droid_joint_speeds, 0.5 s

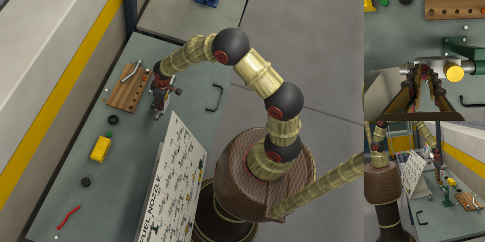R joints 25 22 38 90 1 29 -21, 530 -228 219, 1 0 -100, -8 -100 0, 13. Torso joints 424. Base. Camera 374 526 1556, 2 -46 -89, -97 -23 9

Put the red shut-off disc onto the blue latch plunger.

[0.00, 0.01, 0.00, -0.01, 0.00, -0.01, 0.00, 0.79, 0.000, 0.000, 0.000, 0.000]
